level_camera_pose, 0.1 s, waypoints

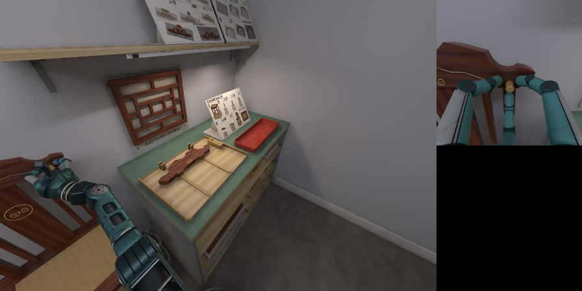R -608 386 388, -79 0 62, 54 50 68, 30, tips 0 -24 152, 20 12 152, -21 12 152. Base. Head 67 36. Camera 607, 0 59 81, 100 0 0
R348596347421500562554550568030t500500500i500500500m500500500 B500500500 E500500

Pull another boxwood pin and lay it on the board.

R348596347421500562554550568020t500505500i496498500m505497500 E499500
